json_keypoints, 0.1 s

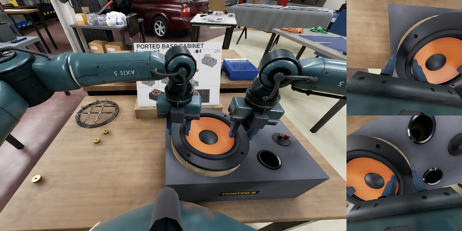R 379 -216 203, 2 2 -100, -16 -99 -2, 40. L 400 -30 204, -1 -2 -100, -17 -99 2, 40. Base. Head -2 43. Camera 114 -3 534, 73 -3 -68, -4 -100 0
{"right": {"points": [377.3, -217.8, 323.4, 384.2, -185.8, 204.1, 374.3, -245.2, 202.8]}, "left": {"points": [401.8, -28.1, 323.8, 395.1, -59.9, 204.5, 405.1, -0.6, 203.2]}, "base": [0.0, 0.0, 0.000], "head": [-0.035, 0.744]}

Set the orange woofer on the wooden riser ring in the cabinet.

{"right": {"points": [374.5, -216.5, 322.5, 378.5, -192.9, 202.6, 372.1, -239.6, 202.5]}, "left": {"points": [403.9, -27.1, 324.4, 400.8, -50.8, 204.5, 407.2, -4.5, 204.3]}, "base": [0.1, 0.2, 0.000]}
